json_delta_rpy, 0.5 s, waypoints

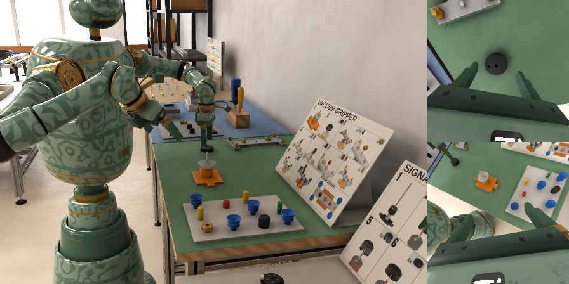R 380 -251 240, 31 57 -76, 87 -49 0, 110. L 382 279 50, 0 0 -100, -2 -100 0, 82. Base. Camera 726 -1227 555, -19 93 -32, 98 21 0

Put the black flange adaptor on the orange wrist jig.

{"right": {"position": {"x": 0.3, "y": -0.4, "z": -0.3}}, "left": {"position": {"x": -0.5, "y": 4.5, "z": -34.3}, "rotation": {"roll": 0.1, "pitch": 0.5, "yaw": -1.2}}, "base": {"forward": 0.1, "left": 0.0, "turn_left": 0.0}}
